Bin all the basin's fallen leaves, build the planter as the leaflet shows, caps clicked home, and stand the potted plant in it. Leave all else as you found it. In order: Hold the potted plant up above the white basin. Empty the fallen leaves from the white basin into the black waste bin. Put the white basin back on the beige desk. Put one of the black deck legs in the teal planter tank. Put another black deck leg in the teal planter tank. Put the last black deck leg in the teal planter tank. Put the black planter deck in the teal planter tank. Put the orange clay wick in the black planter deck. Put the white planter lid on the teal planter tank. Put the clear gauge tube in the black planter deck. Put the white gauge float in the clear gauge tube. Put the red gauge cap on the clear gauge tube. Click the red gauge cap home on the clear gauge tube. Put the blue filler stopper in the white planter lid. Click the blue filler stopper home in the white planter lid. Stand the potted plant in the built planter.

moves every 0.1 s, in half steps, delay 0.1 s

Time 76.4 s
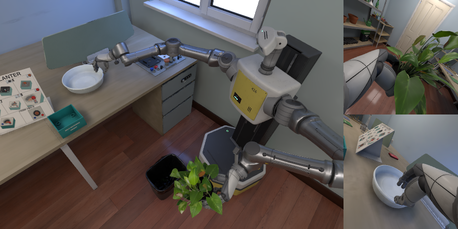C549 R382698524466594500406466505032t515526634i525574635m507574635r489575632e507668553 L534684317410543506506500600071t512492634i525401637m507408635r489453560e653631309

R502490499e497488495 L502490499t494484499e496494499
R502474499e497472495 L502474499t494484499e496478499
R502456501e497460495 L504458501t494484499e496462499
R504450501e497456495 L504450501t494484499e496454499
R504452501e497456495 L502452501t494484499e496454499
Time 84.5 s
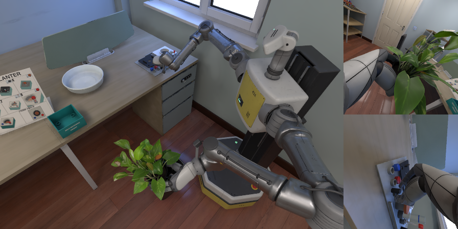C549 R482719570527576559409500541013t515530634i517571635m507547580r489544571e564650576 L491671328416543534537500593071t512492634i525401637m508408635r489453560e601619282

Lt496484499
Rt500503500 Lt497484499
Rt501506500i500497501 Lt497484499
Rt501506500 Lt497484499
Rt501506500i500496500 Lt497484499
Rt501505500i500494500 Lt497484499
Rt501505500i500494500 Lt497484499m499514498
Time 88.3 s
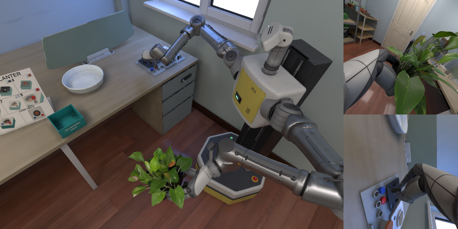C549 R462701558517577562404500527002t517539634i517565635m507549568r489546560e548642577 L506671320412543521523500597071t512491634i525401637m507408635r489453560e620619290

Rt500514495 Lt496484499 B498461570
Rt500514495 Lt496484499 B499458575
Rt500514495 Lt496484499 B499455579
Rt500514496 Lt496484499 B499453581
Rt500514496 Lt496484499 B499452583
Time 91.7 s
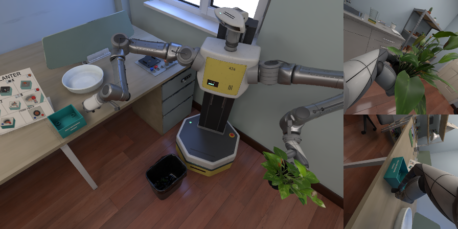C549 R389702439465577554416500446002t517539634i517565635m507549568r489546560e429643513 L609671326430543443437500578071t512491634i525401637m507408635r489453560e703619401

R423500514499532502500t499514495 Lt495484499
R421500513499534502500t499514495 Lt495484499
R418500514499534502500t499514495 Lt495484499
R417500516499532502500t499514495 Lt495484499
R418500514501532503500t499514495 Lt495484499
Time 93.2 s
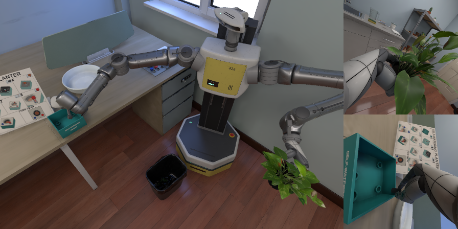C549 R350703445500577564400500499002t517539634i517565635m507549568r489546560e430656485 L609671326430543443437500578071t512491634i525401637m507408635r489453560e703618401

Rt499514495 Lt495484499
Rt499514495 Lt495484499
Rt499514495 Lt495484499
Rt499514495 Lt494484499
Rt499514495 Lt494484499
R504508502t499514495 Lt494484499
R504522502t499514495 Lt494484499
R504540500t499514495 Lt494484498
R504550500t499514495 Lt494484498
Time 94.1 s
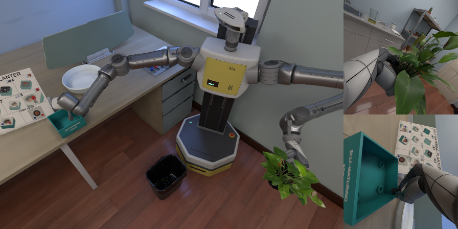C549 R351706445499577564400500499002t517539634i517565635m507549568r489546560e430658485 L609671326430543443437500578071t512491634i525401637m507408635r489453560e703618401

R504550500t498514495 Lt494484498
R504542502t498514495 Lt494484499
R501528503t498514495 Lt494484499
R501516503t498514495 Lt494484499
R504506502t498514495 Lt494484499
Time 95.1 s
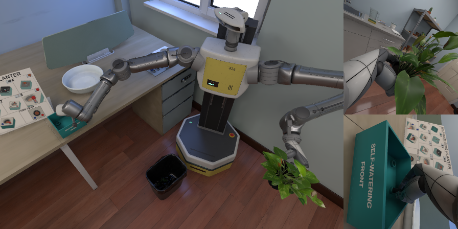C549 R351718445499577564400500499002t517538634i517565635m507549568r489546560e431664483 L609671326430543443437500578071t512491634i525401637m507408635r489453560e703618401

R504506502t498514495 Lt494484498
Rt498514495 Lt494484499
R502502501t498514495 Lt494484499
R501500503t498514495 Lt494484499
Rt498514495 Lt494484499
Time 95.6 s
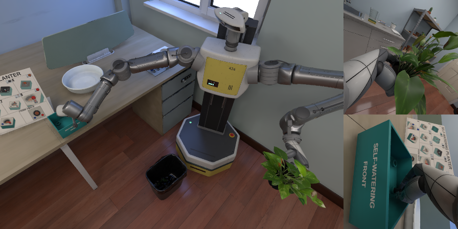C549 R351719445499577564400500499002t517538634i517565635m507549568r489546560e431665483 L609671326430543443437500578071t512491634i525401637m507408635r489453560e703618401

R501500503t498513496i502487496 Lt494484499
Rt499506498i501494498 Lt494484499
R501498503t500499500i500501500 Lt494484499
Lt494484498
R501496503i500501500 Lt494484498
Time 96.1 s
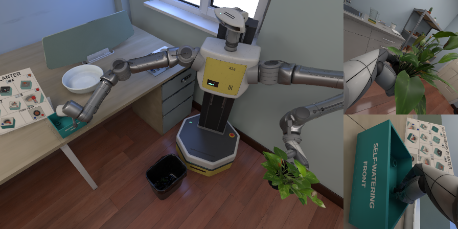C549 R351719445499577564400500499004t516537634i517566635m507549568r489546560e431665483 L609671326430543443437500578071t512491634i525401637m507408635r489453560e703619401

Rt500499500 Lt494484498
Rt500498500i500502500 Lt494484499
Rt500497500i500503500 Lt494484499
Lt494484499
Rt500497500i500501500m500498504r500498505 Lt494484499
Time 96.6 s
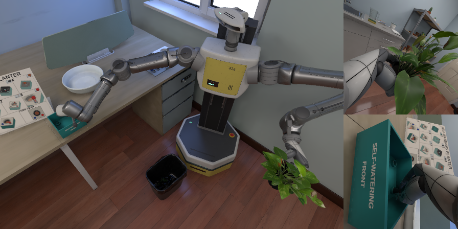C549 R351719445499577564400500499008t516534634i517569635m507549568r489546560e431665483 L609671326430543443437500578071t512491634i525401637m507408635r489453560e703618401

R504496502m500499504 Lt494484499
R502482501t499496500i499502500m500499508r500500507 Lt494484499
R503462499r500499506 Lt494484498
R508436502m500500504r500499505 Lt493484498
R514418507497500501500m500500502r500499504e492454520 Lt493484498
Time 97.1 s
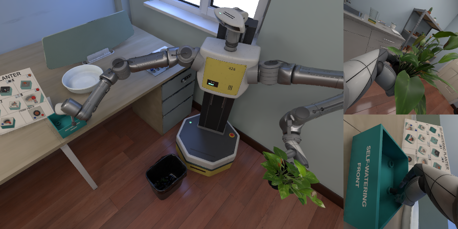C549 R351714445499577564400500499013t515530634i516572635m507547576r489544568e430663484 L609671326430543443437500578071t512491634i525401637m507408635r489453560e703618401

R531428536496500500500m500500502 Lt493484499m501514498
R552450572494500499500m500500502r500500501 Lt493484499
R563468596492498498500m500500502 Lt493484499
R564472599492500498500m500500502 Lt493484498
R562474593492500498500m500500502 Lt493484498
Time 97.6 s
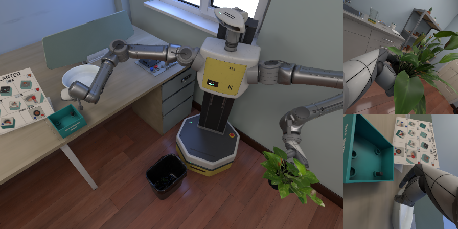C549 R362700459497580560400499497013t515530634i516572635m507547578r489544571e428649506 L609671327430543443437500578071t512491634i525401637m509407635r489453560e703619401

R560476588493500496500 Lt494484498
R558478584493500496500 Lt494485499
R552480577495500497500 Lt494485499
R541484560495502497500 Lt494485499
R526488541496502498500 Lt494484499m499514498
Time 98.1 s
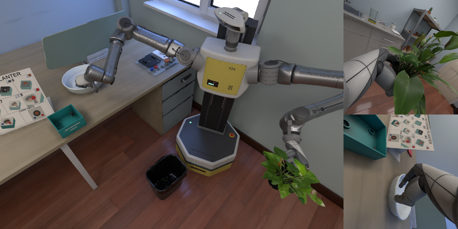C549 R376695480497583555400499496013t515530634i516572635m507547580r489544571e437627531 L609671326430543443437500578071t512492634i525401637m509408635r489453560e703619401

R514494521 Lt494484499
Lt494484499
Lt494484498
R501498503 Lt494484498
Lt494484498
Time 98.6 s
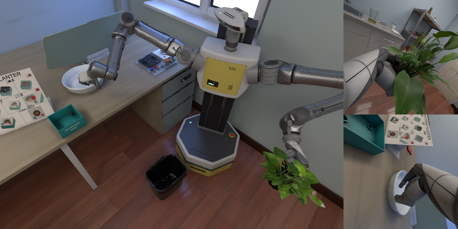C549 R379694484498584555400500497013t515530634i516572635m507547580r489544571e440621535 L609671326430543443437500578071t512491634i525401637m508407636r489453560e703619400

Lt494485499 B500502496
Lt494485499 B501507489
Lt494485499 B501513479
Lt495484499 B502518469
Lt495484499 B503523460
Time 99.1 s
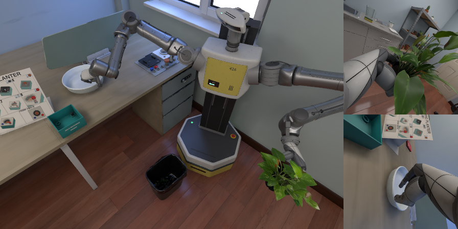C549 R381694491501584555400500501013t515530634i516572635m507547580r489544571e444621538 L604671324428544446441500580071t512492634i525401637m508408636r489453560e702619396

Lt495484499 B504528452
Lt495484499 B504533444
Lt495484499 B505537436
Lt495484499 B506541430
Lt495484499 B506543425
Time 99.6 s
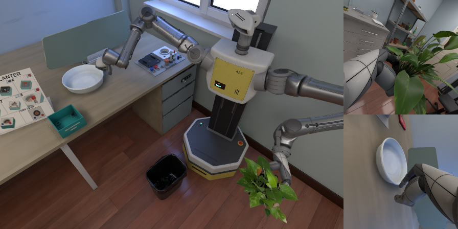C549 R398694524512584553402500521013t515530634i516572635m507547580r489544571e466621556 L583671315418543462458500591071t512491634i525401637m508408636r489453560e694619368

Lt495484499 B507546421
R502498500 Lt495484499 B507548418
Lt495484499 B508549417
Lt495484499 B508548416
Lt495484499 B508548417
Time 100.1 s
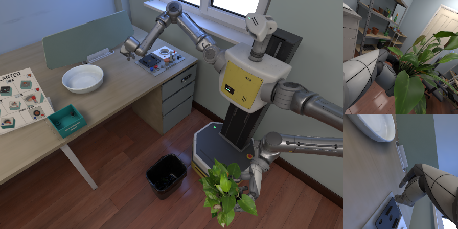C549 R433694564526584548413500549013t515530634i516572635m507547580r489544571e508621575 L550671310411543487486500599071t512491634i525401637m508408636r489453560e671619329

Lt495484499m499514497 B507547419
Lt495484499 B507545422
Lt495484498 B506543426
Lt495484498 B506540431
Lt495484498 B505536437
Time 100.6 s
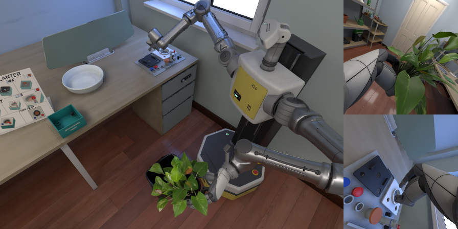C549 R477694591539584538430500571013t515530634i516572635m507547580r489544571e553621581 L517671315411543513515500599071t512491634i525401637m507408635r489453560e639619299

Lt495484499 B504532445
Lt495484499 B503527453
Lt495484499 B503523461
Lt495484499 B502517471
Lt495484499 B501511481
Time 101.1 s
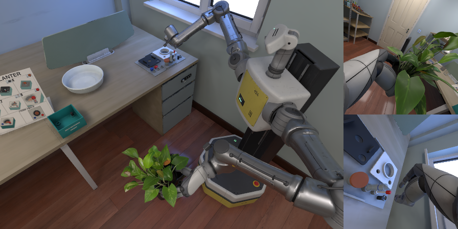C549 R508694602545584531444500583013t515530634i516572635m507547580r489544571e583621578 L498671323415543529532500595071t512492634i525401637m507408635r489453560e612619284

Lt495484499 B500505490
Lt495484499
Lt495484499
Lt495484499
Lt495484499
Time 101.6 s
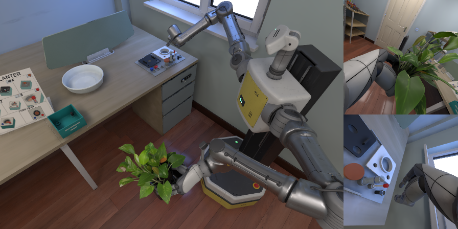C549 R513694603546584529446500584013t515530634i516572635m507547580r489544571e588621577 L496671325415543531535500594071t512492634i525401637m507408635r489453560e607619282

Lt495484499
Lt495484499
Lt495484499
Lt495484499
Lt495484498
Lt495484498
R503500501 Lt494484499
R508508505500502500500 Lt494484499
R511518507 Lt494484499
R515526509500504500500 Lt494484499
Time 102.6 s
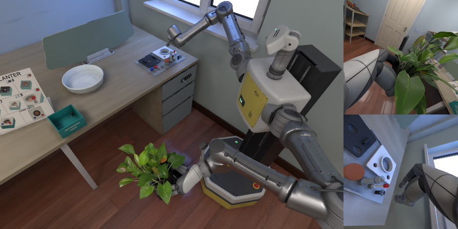C549 R513695604546584529446500584013t515530634i516572635m507547580r489544571e588621577 L496671324415543531535500594071t512492634i525401637m507408635r489453560e607619282

R516528511 Lt494484499
R514522508 Lt494484499
R510514505500502500500 Lt494484499
Lt494484498
Lt494484498
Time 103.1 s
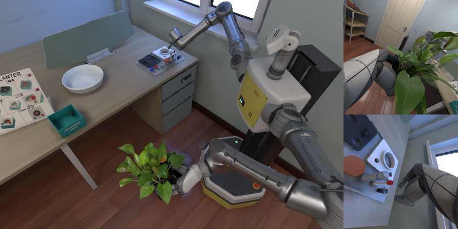C549 R516701606547584528448500586013t515530634i516572635m507547580r489544571e588622577 L496671325415543531535500594071t512492634i525401637m507408635r489453560e607619282

Lt494484498
Lt494484499m501514498
Lt494484499
Lt494484499
Lt494484499
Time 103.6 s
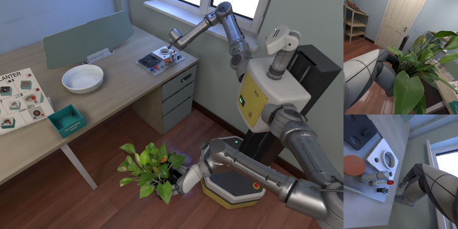C549 R516702606547584528449500586013t515530634i516572635m507547580r489544571e588622577 L496671325415543531535500594071t512492634i525401637m508408635r489453560e607619282

Lt494484499
Lt494484499
Lt494484499
R502502499 Lt494484498m499514497
R503518501499504503500 Lt494484498
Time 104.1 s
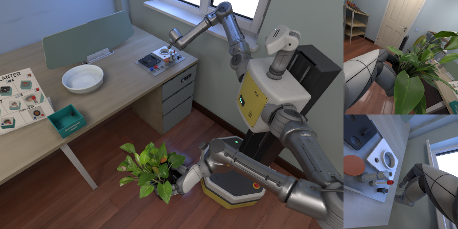C549 R516702606547584528449500586013t515530634i516572635m507547580r489544571e588622577 L496671325415543531535500594071t512492634i525401637m509408635r489453560e607619282

R503534501498506504500 Lt495484498
R503544501 Lt495484499
R502548499499502503500 Lt495484499
R502548499 Lt495484499
R502542499 Lt495484499
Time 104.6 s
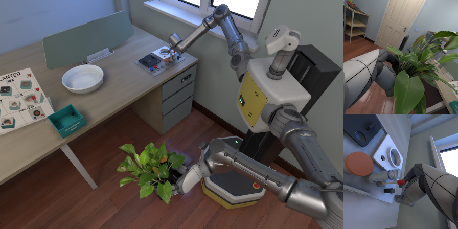C549 R516712606546585525452500587013t515530634i516572635m507547580r489544571e586626578 L496671325415543531535500594071t512492634i525401637m508408635r489453560e607619282

R502534499500500500500 Lt495484499
R503524501 Lt495484499
Lt495484499
Lt495484499
Lt495484499
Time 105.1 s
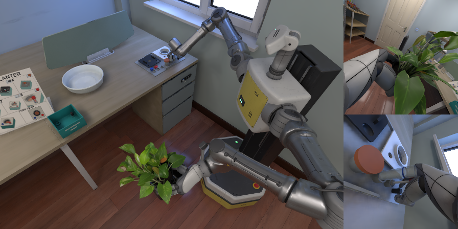C549 R516719606546585525452500588013t515530634i516572635m507547580r489544571e583630579 L496671325415543531535500594071t512492634i525401637m508408635r489453560e607619282

Lt495484499
R502498499t500502500i500497500 Lt495484499
Rt501504500i501495500 Lt495484499
Ri501495500 Lt495484499
Rt501504500i501495500 Lt495484499
Rt500503500i500495500 Lt495484499
Rt500503500i500495500 Lt495484499
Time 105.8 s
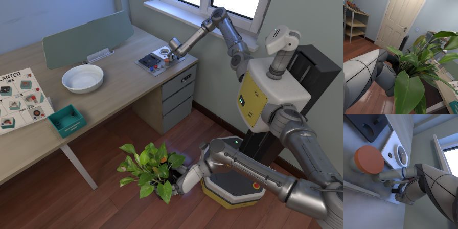C549 R516719606546585525452500588007t516534634i517567636m507547580r489544571e583630578 L496671325415543531535500594071t512492634i525401637m508408635r489453560e607619282

Rt500503500i500495500 Lt495484499
Rt500503499i501496499 Lt495484499
Rt501508498i502491497m500500498r500500498 Lt495484499
Rt501513496i502487495m500500496r500500497 Lt495484499
Rt501514496i502487495r500500497 Lt495484499
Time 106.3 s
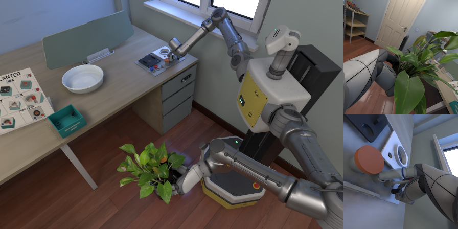C549 R516719606546585525452500588004t516535634i517563636m507547579r489544571e583630578 L496671325415543531535500594071t512492634i525401637m508408635r489453560e607619282

Rt501515495i502486495m500500497r500500497 Lt495484499
Rt501515495m500500497r500500497 Lt495484499
Rt501515495m500500497r500500497 Lt495484499
Rt501514496m500500497r500501497 Lt495484499
R502494499t501514496m500500497r500501497 Lt495484499
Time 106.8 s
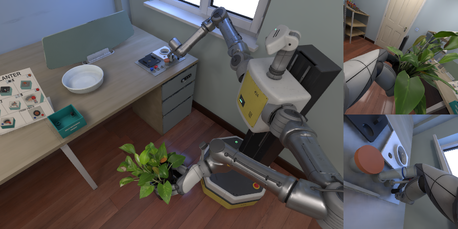C549 R516719606546585525452500588002t516536634i517562635m507547574r489544566e583630578 L496671325415543531535500594071t512492634i525401637m508408635r489453560e607619282

R502480499t501514496m500500497r500501497 Lt495484499
R502462499t501515495m500500497r500501497 Lt495484499
R502442499t501515495m500500497 Lt495484499
R502426499t501515495m500501498r500501498 Lt495484499
R502416499t501514496r500501499 Lt495484499
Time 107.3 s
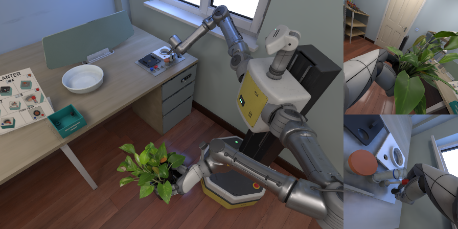C549 R516712606546585526452500587002t516536634i517562635m507547570r489546561e585627578 L496671325415543531535500594071t512492634i525401637m508408635r489453560e607619282

R503414501t501514496m500501499 Lt495484499
R502422499t501514496 Lt495484499
R503436498t501515495 Lt495484499
R502454499t501515495 Lt495484499
R503472501t501515495 Lt495484499
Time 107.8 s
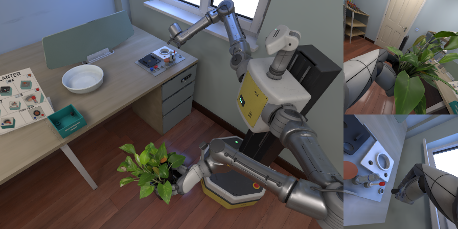C549 R516693606546585525451500587003t516536634i517562635m507548568r489546560e591618576 L496671325415543531535500594071t512492634i525401637m508408635r489453560e607619282

Rt501514496 Lt496484499
Rt501514496 Lt496484499
Rt501514496 Lt496484499
R502498499t501515495 Lt496484499
Rt501515495 Lt496484499
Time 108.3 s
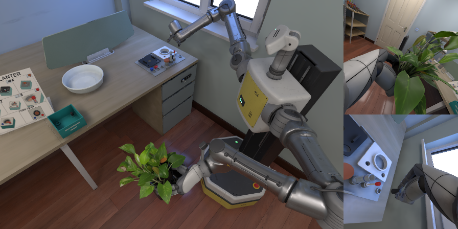C549 R516689606546585525452500588003t516536634i517562635m507548568r489546560e591617575 L496671325415543531535500594071t512492634i525401637m508408635r489453560e607619282

Rt501515495 Lt496484499
Rt501514496 Lt496484499
Rt501514496 Lt496484499
Rt501514496 Lt496484499
Rt501515495 Lt496484499
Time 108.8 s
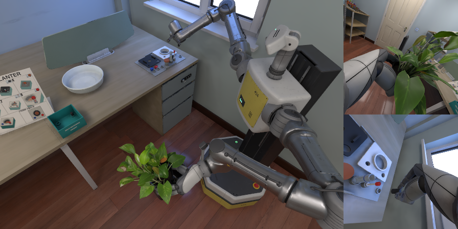C549 R516689606546585525452500588003t516536634i517562635m507548568r489546560e591617576 L496671325415543531535500594071t512492634i525401637m508408635r489453560e607619282

Rt501515495 Lt496484499 B500499501
Rt501515495 Lt496484499 B500496507
Rt501514496 Lt496484499 B499491516
Rt501514496 Lt496484499 B499485526
Rt501514496 Lt496484499 B499479535
